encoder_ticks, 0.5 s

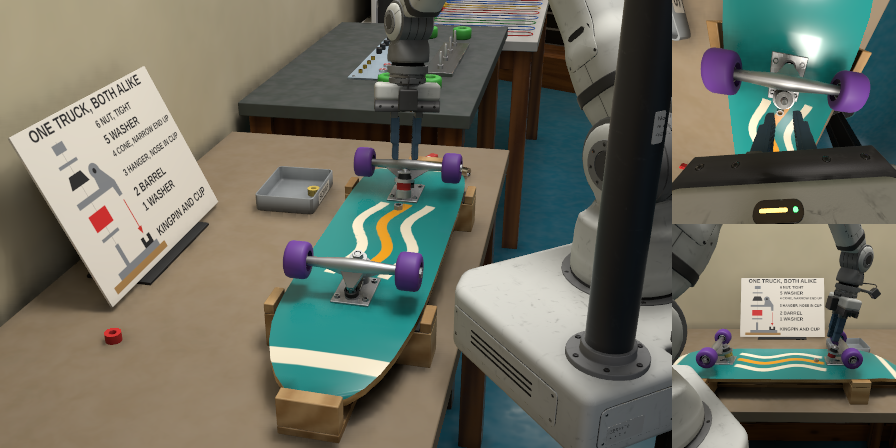R joints -4 32 104 9 53 23, 552 61 980, -16 11 -98, -43 -90 -3, 23. Torso joints 553. Base. Camera -651 718 1489, 83 -36 -43, -41 -91 -3
2004,2416,3232,2151,2649,2311,23,553,0,0,2048

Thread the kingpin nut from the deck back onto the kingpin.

1927,2376,3376,2059,2447,1978,23,553,0,0,2048
